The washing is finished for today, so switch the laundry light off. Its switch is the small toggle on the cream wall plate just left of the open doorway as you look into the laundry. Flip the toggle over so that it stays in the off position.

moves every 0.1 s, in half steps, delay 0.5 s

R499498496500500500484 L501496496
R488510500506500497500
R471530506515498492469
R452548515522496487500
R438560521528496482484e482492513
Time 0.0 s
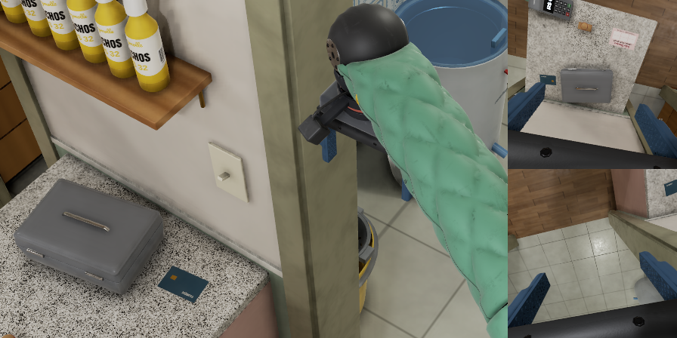C548 R518706431500600500421500562110e555674311 L362705470500600500421500561110e289677369

R433566524530496482500e472488516
R429568527530494482484e467488521 L499498496
R432566530532494481500e462490528
R432564532532496481484e454488533
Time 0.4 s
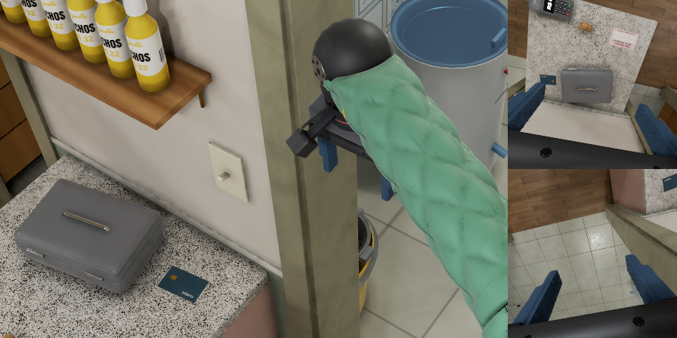C548 R512713433506599509420499560079e555673310 L362705469500600500421500561110e289677369

R432564534532496481500e443486541
R433560538532496481485e434486546
R433558542532494481500e425490551
R434556546532494481484e416494559
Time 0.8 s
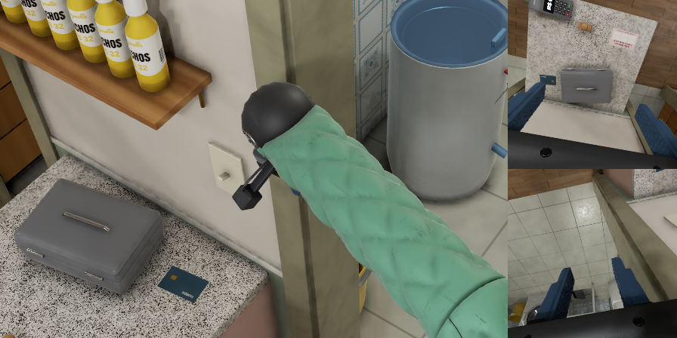C548 R497727440519593531418498557047e549669312 L362705470500600500421500561110e289677369

R435552552532496481500e408498564
R437550556530496482500e401504571
R439548564530496482500e398516576
R442542571532494481500e398526578
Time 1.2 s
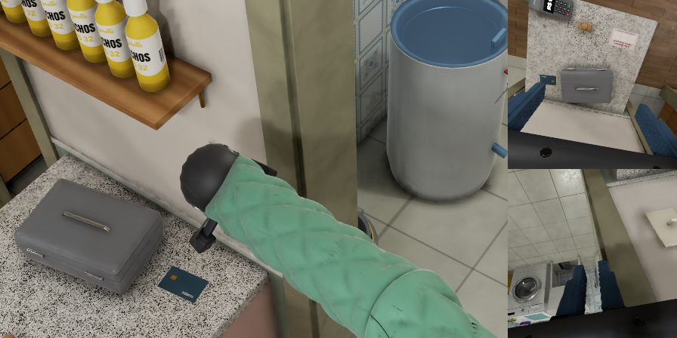C548 R482742449531580551416498554016e535665319 L362705469500600500421500561110e289677369

R446534575532494481500e411542582
R450528584532496481500e450576598
R463518576528496484500e490594596
R477510562522496487500e505588578
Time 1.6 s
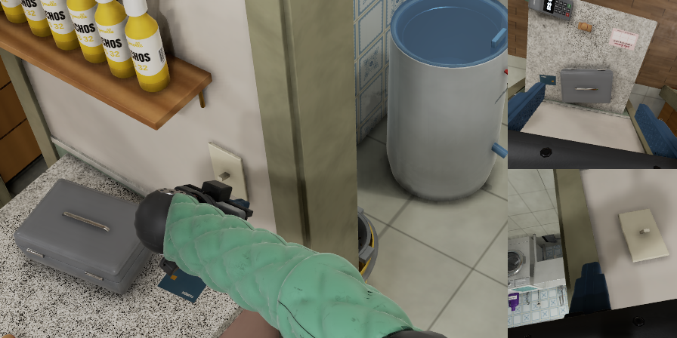C548 R468753462539562568414498551000e515664332 L362705469500600500421500561110e289677369

R489500538515498492500e502562552
R496494513508500497500e496534529
hold
R499494494
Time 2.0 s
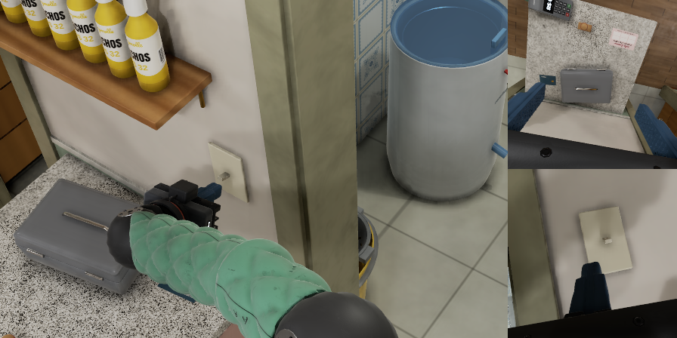C548 R458761479543541580412500547000e505676348 L362705470500600500421500561110e289676369

hold
hold
hold
R506496497
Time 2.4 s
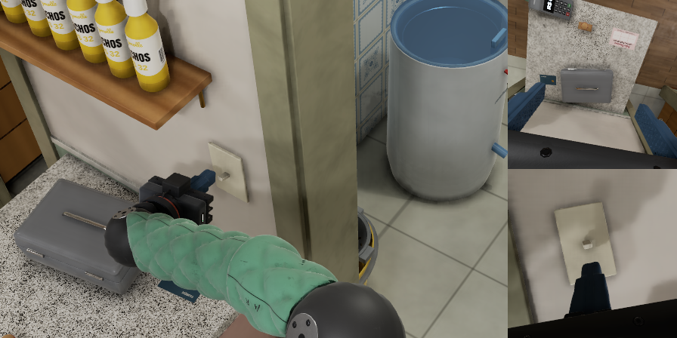C548 R456761485544534583411500546000e506682354 L362705469500600500421500561110e289676368

R505494495
hold
hold
hold
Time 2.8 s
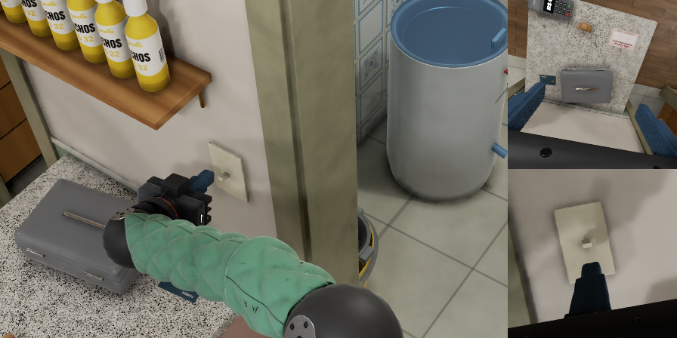C548 R456761485544534583411500546000e506683354 L362705470500600500421500561110e289676369

R508506511
R513512522
R516514526e513548532
R517512522e529558534
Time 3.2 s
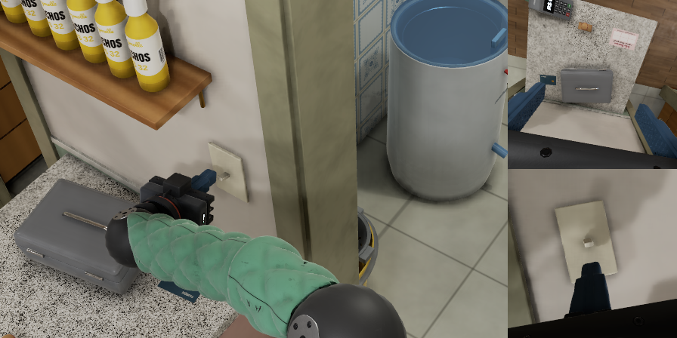C548 R457761485544534583411500546000e507683353 L362705469500600500421500561110e289676369

R514512514e522550529
R507510503
R499508496
R497506494
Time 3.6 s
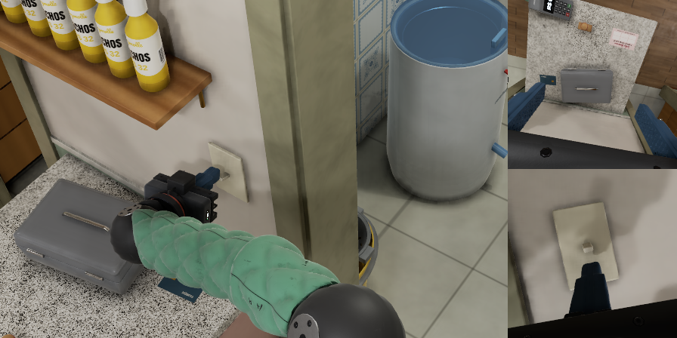C548 R458763489544534583411500546000e508687356 L362705470500600500421500561110e289676369

R497508496
R499506496
hold
hold
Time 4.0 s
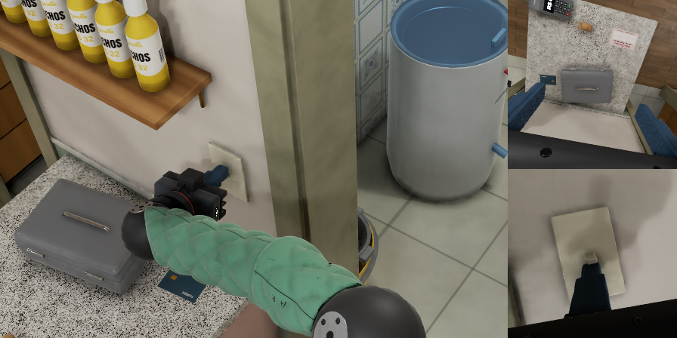C548 R461766491544534583411500547000e512692359 L362705469500600500421500561110e289677368

hold
hold
hold
hold
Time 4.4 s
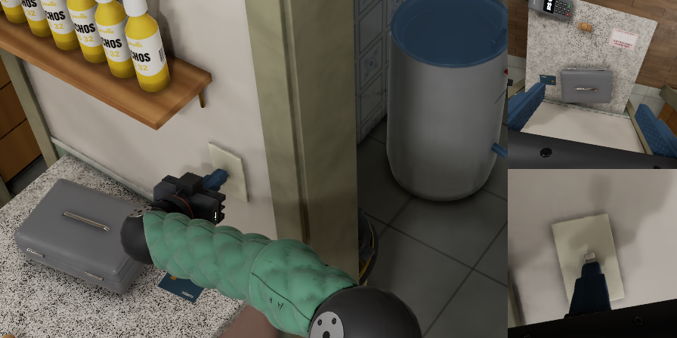C548 R460768491544534583411500546000e512693359 L362705470500600500421500561110e289676369

R499496496
R497496494
hold
hold
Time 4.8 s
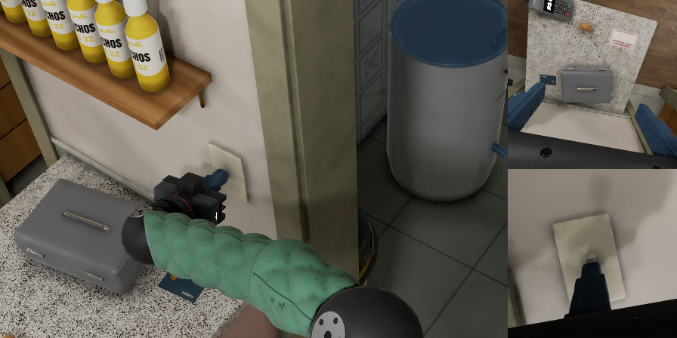C548 R460768491544534583411500546000e512693359 L362705469500600500421500561110e289677369

hold
R493490483500500500511
R485484468500500500540
R477478455502500500540
R474474445502500500540
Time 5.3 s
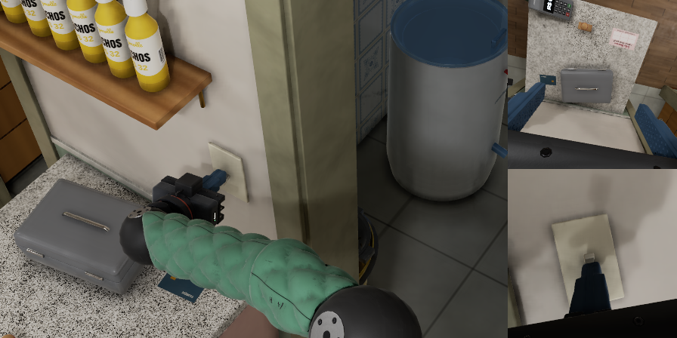C548 R460768491544534583411500546000e512692359 L362705470500600500421500561110e289676369

R471474442500500500540
R474476445500500500540
R481480456500502500531
R487486469
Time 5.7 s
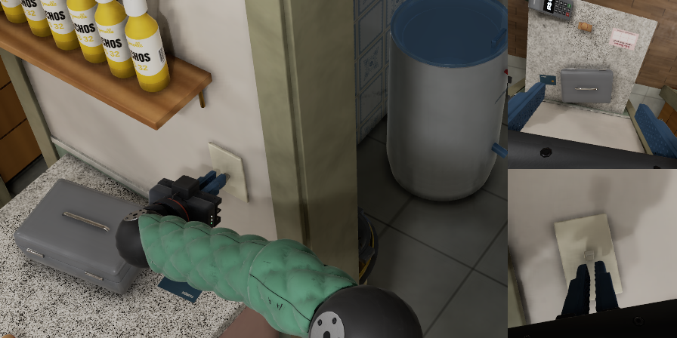C548 R458766487544534583411500546030e512689357 L362705470500600500421500561110e289677369

R494490485
hold
hold
R501498496
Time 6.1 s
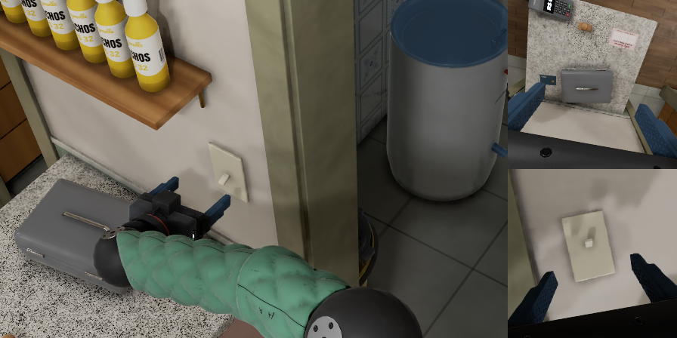C548 R451762475543534584411500546108e511683353 L362705469500600500421500561110e289676369

hold
hold
hold
hold
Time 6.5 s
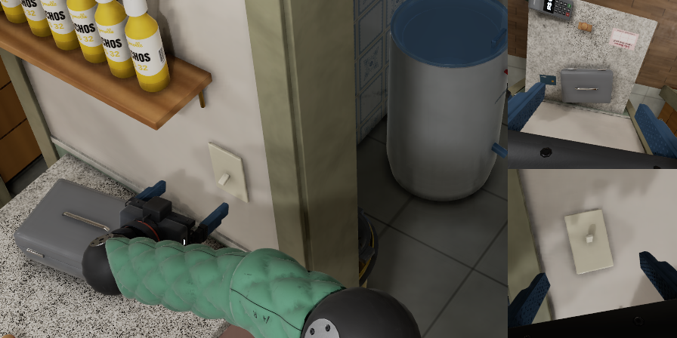C548 R450760473544534583412500547110e511683352 L362705470500600500421500561110e289676369

hold
hold
hold
hold
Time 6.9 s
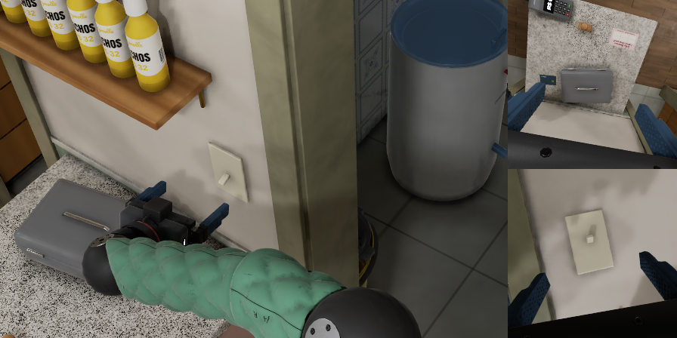C548 R450760473544534583412500547110e511683352 L362705469500600500421500561110e289676369

hold
hold
hold
hold
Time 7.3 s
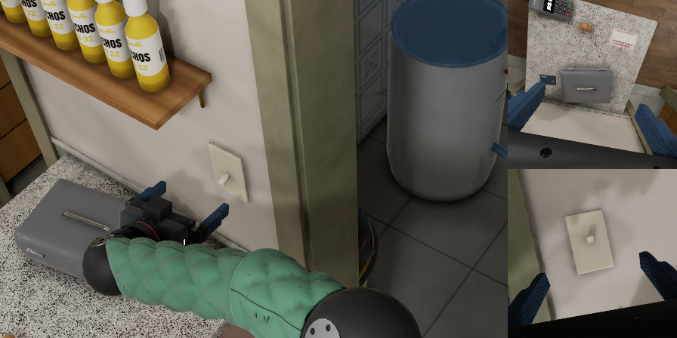C548 R450760473544534583412500547110e511683352 L362705469500600500421500561110e289676369

done
